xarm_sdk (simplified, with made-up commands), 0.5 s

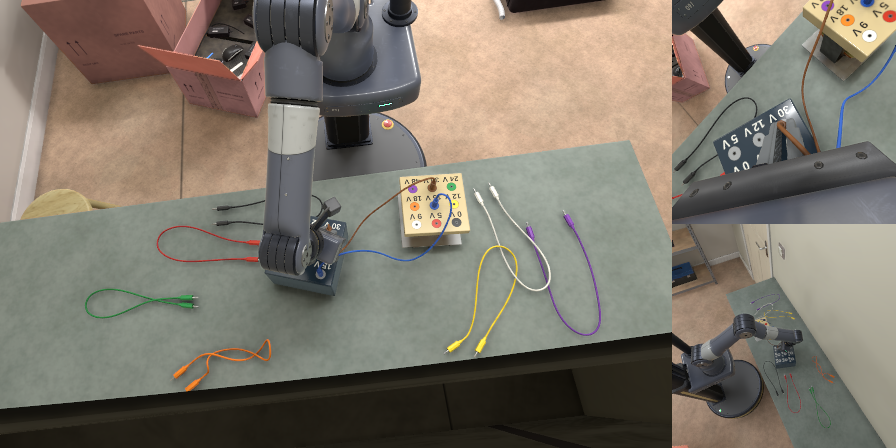R 499 -75 120, -42 26 -87, 52 85 0, 10. Base. Camera 811 -22 968, -36 -4 -93, 9 99 -8
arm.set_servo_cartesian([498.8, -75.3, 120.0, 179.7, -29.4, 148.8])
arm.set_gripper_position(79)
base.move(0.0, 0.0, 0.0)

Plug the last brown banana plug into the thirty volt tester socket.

arm.set_servo_cartesian([497.9, -75.3, 103.7, 179.8, -29.2, 148.7])
arm.set_gripper_position(2)
base.move(0.1, 0.0, 0.0)
